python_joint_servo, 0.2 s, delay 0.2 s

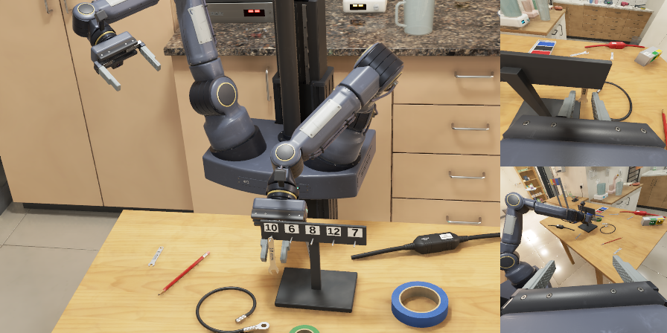R joints 22 -12 -6 96 45 89 92, 364 -262 1182, 41 79 -45, 86 -50 -10, 110. L joints 10 42 26 85 69 -35 88, 719 198 971, 85 11 -51, 13 -99 0, 30. Torso joints 433. Base. Camera 1917 664 1956, -79 -33 -51, -34 94 -8
right.servo_j([0.389, -0.206, -0.102, 1.679, 0.778, 1.550, 1.609])
right.gripper.move(0.110)
left.servo_j([0.169, 0.730, 0.461, 1.490, 1.212, -0.616, 1.536])
left.gripper.move(0.030)
torso.move(0.433)
base.move(0.000, 0.000, 0.000)

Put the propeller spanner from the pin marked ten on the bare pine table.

left.servo_j([0.164, 0.731, 0.461, 1.488, 1.214, -0.627, 1.540])
left.gripper.move(0.009)
